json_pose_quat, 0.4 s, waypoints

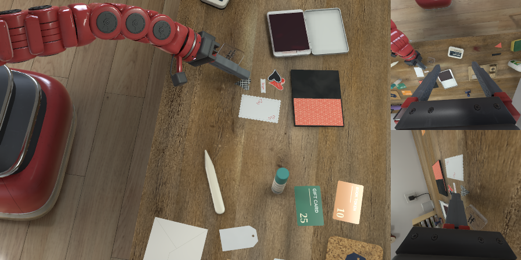R 793 -15 781, 82 0 -57, -56 18 -81, 0. L 676 224 1051, 0 0 -100, 0 100 0, 80. Camera 791 -728 2037, -6 41 -91, 99 15 0
{"right": {"position": [0.793, -0.015, 0.781], "rotation": [0.353, -0.567, 0.681, -0.298], "gripper": 0.000}, "left": {"position": [0.676, 0.224, 1.051], "rotation": [0.001, 0.000, -1.000, 0.000], "gripper": 0.080}}

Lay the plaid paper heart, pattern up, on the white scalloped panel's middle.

{"right": {"position": [0.796, -0.016, 0.768], "rotation": [0.355, -0.568, 0.680, -0.299]}, "left": {"rotation": [0.002, 0.000, -1.000, 0.000]}}
